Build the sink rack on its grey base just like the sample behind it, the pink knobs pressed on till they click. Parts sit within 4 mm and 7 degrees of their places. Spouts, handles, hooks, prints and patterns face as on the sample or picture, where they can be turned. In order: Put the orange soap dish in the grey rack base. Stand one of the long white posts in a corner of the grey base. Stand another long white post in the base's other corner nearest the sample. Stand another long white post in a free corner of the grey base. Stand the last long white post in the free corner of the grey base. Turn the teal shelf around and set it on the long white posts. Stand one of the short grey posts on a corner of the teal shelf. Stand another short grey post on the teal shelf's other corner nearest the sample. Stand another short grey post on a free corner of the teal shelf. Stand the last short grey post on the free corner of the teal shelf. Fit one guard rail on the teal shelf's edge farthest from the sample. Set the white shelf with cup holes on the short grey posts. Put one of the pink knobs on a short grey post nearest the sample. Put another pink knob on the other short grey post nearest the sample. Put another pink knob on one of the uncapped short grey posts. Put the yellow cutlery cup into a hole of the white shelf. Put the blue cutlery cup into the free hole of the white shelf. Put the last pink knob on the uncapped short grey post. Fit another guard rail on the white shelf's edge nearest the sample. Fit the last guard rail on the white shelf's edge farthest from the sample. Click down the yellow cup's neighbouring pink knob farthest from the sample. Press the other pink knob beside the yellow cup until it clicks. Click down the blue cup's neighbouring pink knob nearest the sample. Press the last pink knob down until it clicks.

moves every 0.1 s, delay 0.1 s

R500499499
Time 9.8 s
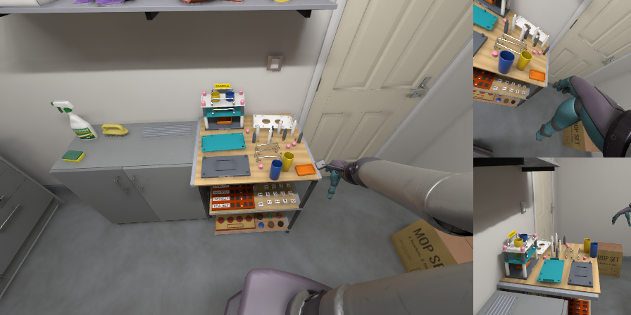C548 R583640346500600500528500596096t515488623i521606624m504606625r487607622l472604602e560531255

B502499502
B509495506
B519489511
R502501501 B528483517
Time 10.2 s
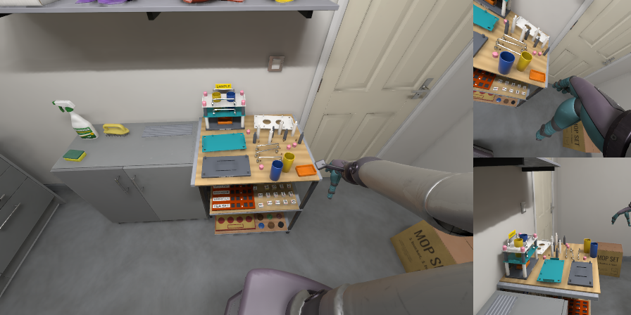C548 R584640347500600500527500596096t515488623i521606624m504606625r487607622l472604602e560531256

B537478523
B544475528
B550472531
B555469534
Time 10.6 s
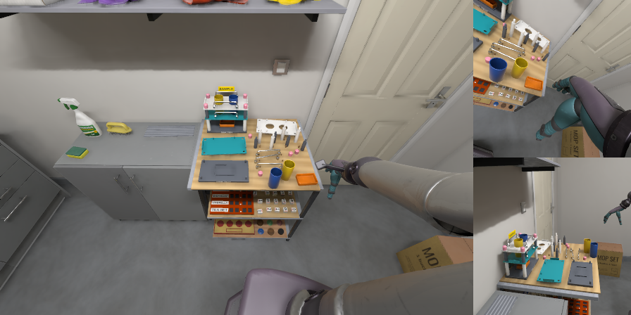C548 R587641349500600500527500596096t515488623i521606624m504606625r487607622l472604602e562532255

B559467536
B561466538
B561466538
B559467537
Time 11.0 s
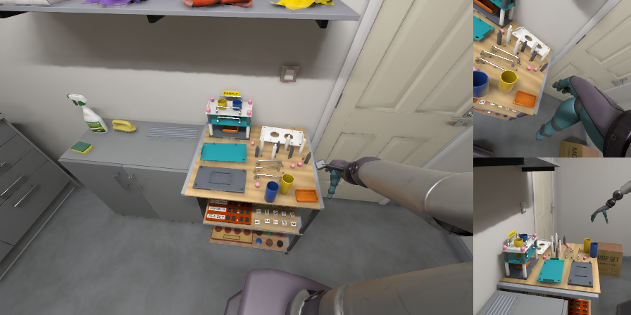C549 R584646345500600500527500596096t515488623i521606624m504606625r487607622l472604602e558536251

B557468535
B553470533
B547473530
B540477525
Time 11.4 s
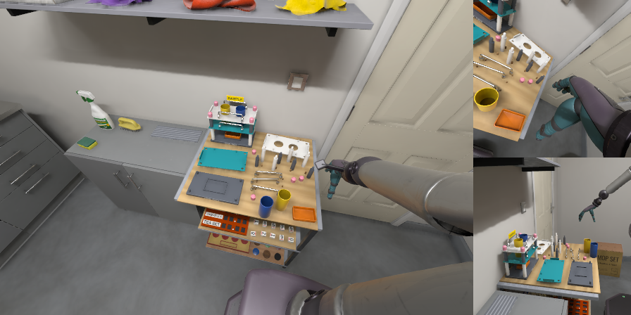C548 R586640345500600500527500596096t515488623i521606624m504606625r487607622l472604602e561530251

B532481520
B524486515
B514492510
hold
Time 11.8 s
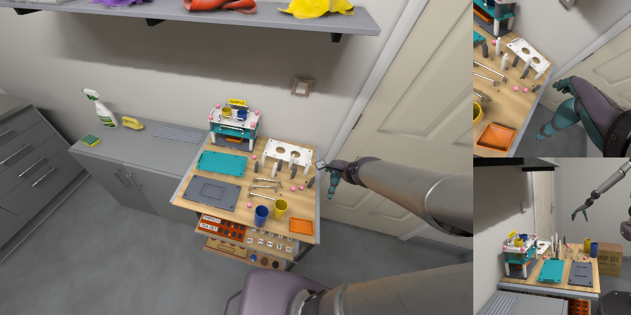C548 R583642349500600500527500596096t515488623i521606624m504606625r487607622l472604602e559532256

hold
hold
hold
hold
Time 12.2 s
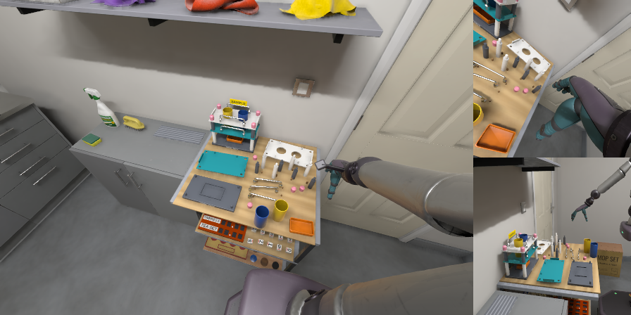C548 R583642348500600500528500596096t515488623i521606624m504606625r487607622l472604602e560532257

hold
R500504499e500505500
R500512498e500513500
R500523498e501521501
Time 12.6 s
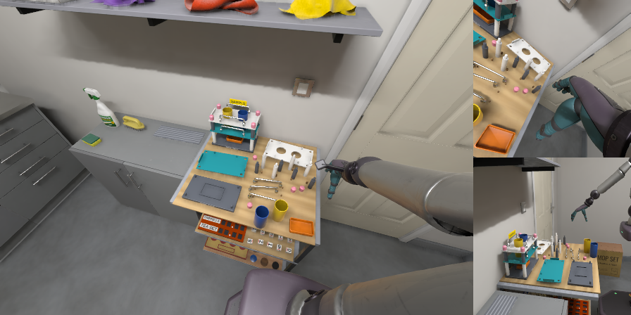C549 R580642345500600500529500596096t515488623i521606624m504606625r487607622l472604602e555531254

R500531499e503527503
R500533499e502529503
R500531499e501529502
R500529499e500529501
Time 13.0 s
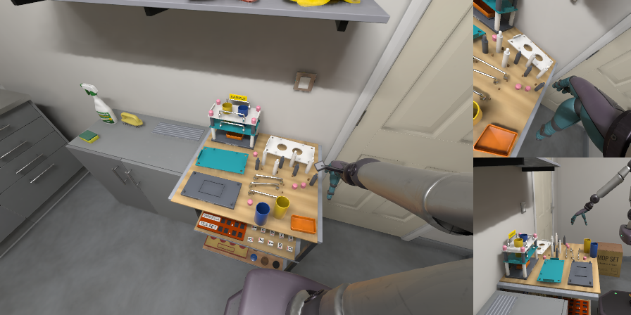C548 R584642346500600500528500596096t515488623i521606624m504606625r487607622l472604602e561530256

R500528499e500529500
R500526499e499529499
R500521499e496527496
hold
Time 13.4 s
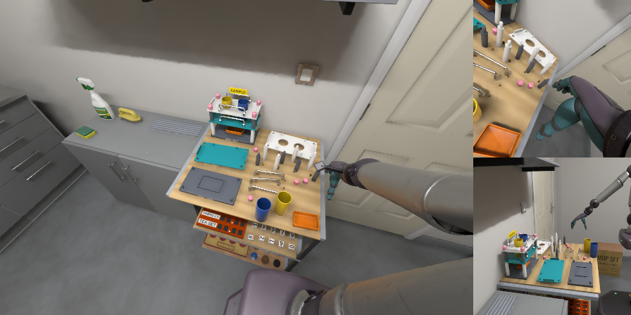C548 R584641349500600500529500596096t515488623i521606624m504606625r487607622l472604602e560529259

hold
hold
hold
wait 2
R500499499e497505496
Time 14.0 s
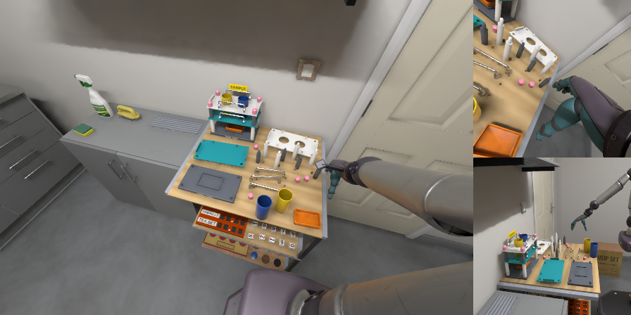C549 R585642346500600500528500596096t515488623i521606624m504606625r487607622l472604602e561532255

Re493510493
Re489515490
Re486518490
Re486518491
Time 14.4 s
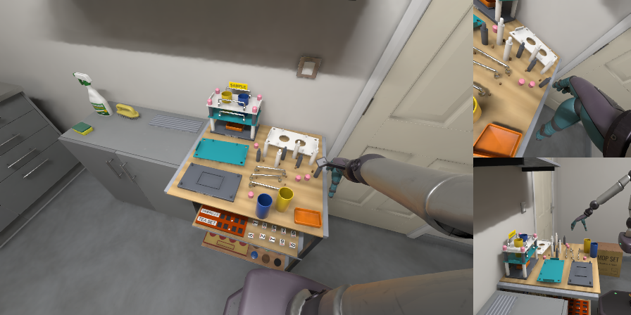C548 R585638342500600500529500596096t515488623i521606624m504606625r487607622l472604602e559530250

R500500499e488515493
Re492510496
hold
hold
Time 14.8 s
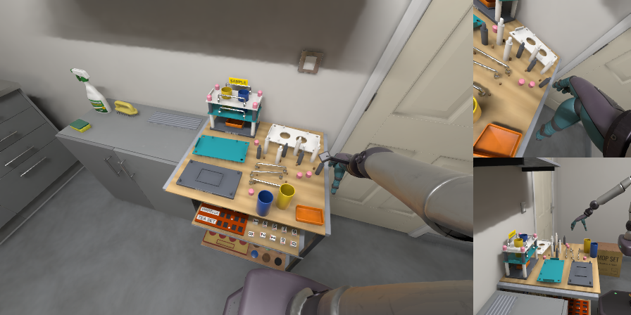C548 R583632346500600500529500596096t515488623i521606624m504606625r487607622l472604602e553529252

hold
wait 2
Ri501500500r500487501l500497502
Ri502500500m501500500r500460494l502476507
Ri502500500m502500500r502440468l506444494
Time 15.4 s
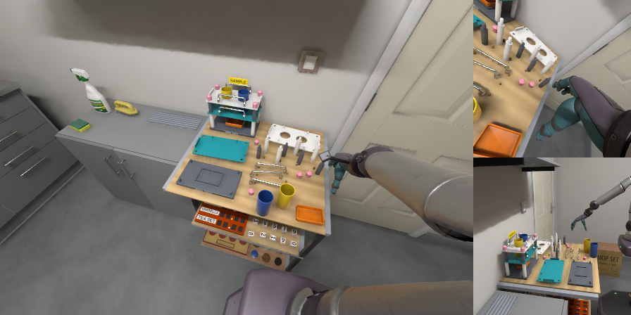C548 R583631346500600500529500596096t515488623i522605624m504606625r487597623l472602604e552529252

Rm502500500r503452451l507441464
Rr502478455l504465454
Rr501496477l501494469
Rl500501487
